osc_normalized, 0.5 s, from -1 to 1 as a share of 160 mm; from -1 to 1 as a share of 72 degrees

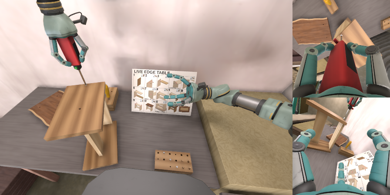R 528 -58 1170, -6 100 0, 100 6 -1, 134, tips 0 -75 147, 65 38 147, -65 37 147. L 516 325 1322, 3 0 -100, 3 -100 0, 39, tips 0 24 145, 20 -17 145, -30 -10 145. Base. Head 5 44. Camera 105 6 1537, 72 7 -69, 10 -100 0

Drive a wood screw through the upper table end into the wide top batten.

[0.006, 0.005, -0.003, 0.000, 0.000, 0.000, -0.90, 0.000, 0.000, 0.000, 0.000, 0.000, 0.000, 0.000, 0.000, 0.000, 0.005, 0.010, 0.115, 0.000, 0.000, 0.000, 0.66, 0.000, 0.000, 0.000, 0.000, 0.000, 0.000, 0.000, 0.000, 0.000, 0.000, 0.000, 0.000, 0.000, 0.000]
